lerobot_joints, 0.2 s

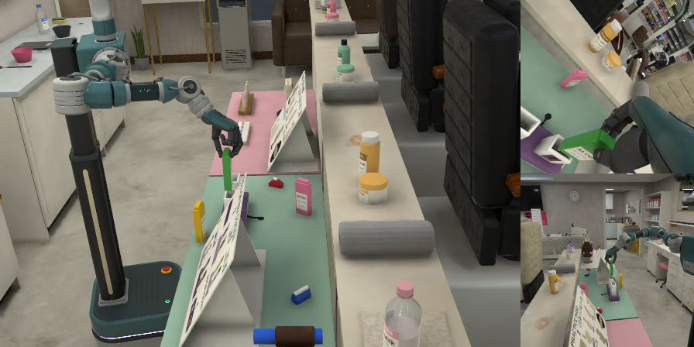R joints 63 108 -68 120 65 -56 32, 399 -497 1064, -4 -21 -98, 98 -21 1, 17, tips 16 28 126, 21 60 126, 3 60 125, -9 40 66, -21 39 60. Torso joints 749. Base. Camera 275 -2109 1812, 12 88 -45, 99 -16 -5
{"j1.pos": 63.2, "j2.pos": 107.9, "j3.pos": -67.7, "j4.pos": 119.8, "j5.pos": 64.6, "j6.pos": -55.7, "j7.pos": 32.5, "grip.pos": 18, "thumb_x.pos": 16.1, "thumb_y.pos": 28.0, "thumb_z.pos": 125.8, "index_x.pos": 21.4, "index_y.pos": 60.0, "index_z.pos": 125.7, "middle_x.pos": 3.4, "middle_y.pos": 60.4, "middle_z.pos": 124.9, "ring_x.pos": -9.5, "ring_y.pos": 39.9, "ring_z.pos": 66.1, "little_x.pos": -21.1, "little_y.pos": 39.2, "little_z.pos": 59.6, "t1.pos": 748.7, "forward.pos": 0.0, "left.pos": 0.0, "turn_left.pos": 0.0}

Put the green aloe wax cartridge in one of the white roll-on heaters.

{"j1.pos": 62.4, "j2.pos": 107.6, "j3.pos": -69.1, "j4.pos": 119.4, "j5.pos": 62.1, "j6.pos": -54.5, "j7.pos": 34.7, "grip.pos": 3, "thumb_x.pos": 16.5, "thumb_y.pos": 58.9, "thumb_z.pos": 114.8, "index_x.pos": 20.6, "index_y.pos": 47.5, "index_z.pos": 121.3, "middle_x.pos": 4.4, "middle_y.pos": 48.5, "middle_z.pos": 119.2, "ring_x.pos": -9.5, "ring_y.pos": 39.8, "ring_z.pos": 66.0, "little_x.pos": -21.1, "little_y.pos": 39.3, "little_z.pos": 59.3, "t1.pos": 748.8, "forward.pos": 0.0, "left.pos": 0.0, "turn_left.pos": 0.0}
